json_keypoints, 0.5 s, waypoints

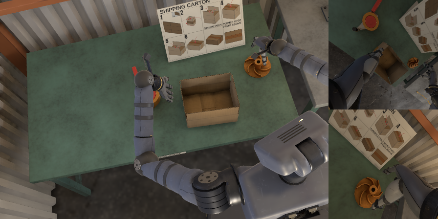R 700 -217 136, 0 0 -100, 100 10 0, 96, tips 15 -12 123, 23 101 126, 6 106 126, -10 40 66, -21 39 60. L 564 191 338, -8 -92 -38, -22 -36 91, 28, tips 56 -104 74, 27 -141 100, 4 -153 103, -18 -145 97, -40 -123 85. Base. Camera -93 280 1674, 39 1 -92, -26 -96 -12
{"right": {"points": [700.5, -217.2, 255.7, 642.4, -222.6, 135.9, 757.9, -211.2, 135.5], "thumb": [14.9, -12.2, 122.9], "index": [23.4, 101.4, 125.7], "middle": [6.4, 105.8, 125.6], "ring": [-10.2, 40.5, 66.2], "little": [-21.2, 39.5, 59.6]}, "left": {"points": [572.9, 301.7, 384.1, 558.4, 182.6, 360.0, 568.9, 199.8, 316.5], "thumb": [55.8, -104.0, 74.0], "index": [26.8, -140.8, 100.4], "middle": [3.9, -153.2, 102.5], "ring": [-17.6, -144.7, 97.4], "little": [-39.7, -122.6, 85.1]}, "base": [0.0, 0.0, 0.000]}

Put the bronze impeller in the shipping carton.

{"right": {"points": [700.6, -220.3, 222.5, 646.3, -225.3, 102.7, 754.1, -214.6, 102.4], "thumb": [14.9, -4.1, 124.8], "index": [23.4, 98.0, 125.8], "middle": [6.3, 100.6, 125.5], "ring": [-10.4, 40.5, 65.8], "little": [-20.9, 39.5, 59.6]}, "left": {"points": [572.9, 301.7, 384.1, 558.3, 182.5, 360.3, 568.9, 199.9, 316.3], "thumb": [55.7, -103.3, 74.7], "index": [27.3, -144.1, 95.9], "middle": [3.9, -153.3, 102.3], "ring": [-17.7, -144.6, 96.9], "little": [-39.7, -122.3, 85.6]}}
